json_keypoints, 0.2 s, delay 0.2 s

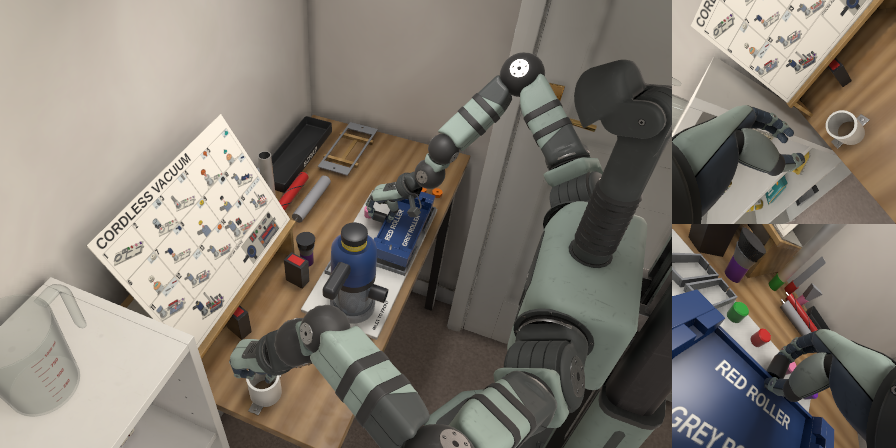R 503 -245 59, 5 0 -100, 100 1 5, 23, tips 12 20 104, 18 57 105, 6 54 104, -9 35 47. L 512 340 201, -1 -1 -100, -100 0 1, 26, tips 13 -20 105, 20 -58 106, 6 -58 105, -9 -34 55. Base. Camera 174 751 1092, 29 -64 -71, -91 -41 0
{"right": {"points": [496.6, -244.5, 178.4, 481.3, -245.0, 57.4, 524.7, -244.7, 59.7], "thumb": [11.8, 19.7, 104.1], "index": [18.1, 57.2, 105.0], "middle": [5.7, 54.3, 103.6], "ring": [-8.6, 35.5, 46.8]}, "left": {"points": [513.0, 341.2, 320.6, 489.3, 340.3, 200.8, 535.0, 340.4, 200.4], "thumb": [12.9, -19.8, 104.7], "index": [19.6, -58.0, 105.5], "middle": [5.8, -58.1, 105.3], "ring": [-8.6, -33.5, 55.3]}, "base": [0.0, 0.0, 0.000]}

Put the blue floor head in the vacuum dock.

{"right": {"points": [497.4, -244.8, 178.1, 489.0, -246.4, 57.6, 517.7, -246.4, 59.0], "thumb": [16.0, 49.3, 92.2], "index": [18.0, 43.5, 101.0], "middle": [4.2, 44.8, 99.9]}, "left": {"points": [512.8, 341.4, 320.6, 489.1, 340.3, 200.8, 534.9, 340.4, 200.5], "thumb": [13.1, -20.2, 104.7], "index": [19.6, -58.1, 105.5], "ring": [-8.6, -33.5, 55.4]}}
